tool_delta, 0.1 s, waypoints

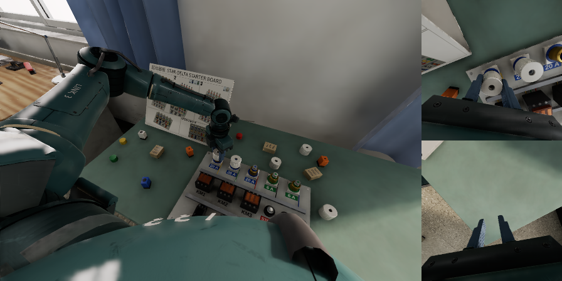R 521 380 -23, -1 100 0, 71 0 71, 29. L 29 493 386, 0 100 0, 52 0 -86, 39. Base. Head 25 47. Camera 551, 0 73 68, 100 0 0

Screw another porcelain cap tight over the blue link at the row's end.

R501500501500500500500 L500500503500502515490 B500500500 E500499
